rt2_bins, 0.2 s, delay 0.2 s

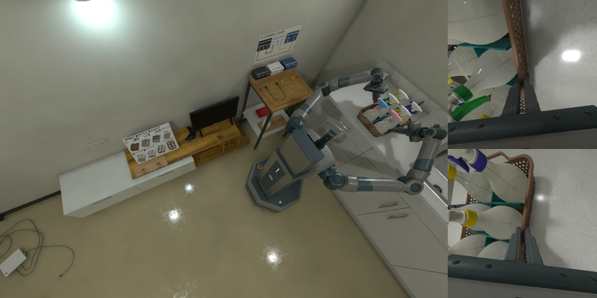R 705 -118 612, 28 52 -80, 0 -84 -55, 9. L 759 130 615, 35 -50 -79, 0 84 -54, 9. Base. Camera -780 -214 1708, 22 38 -90, 91 -42 4

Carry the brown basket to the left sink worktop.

0 128 128 127 129 124 129 204 128 128 127 127 132 128 203 128 128 128
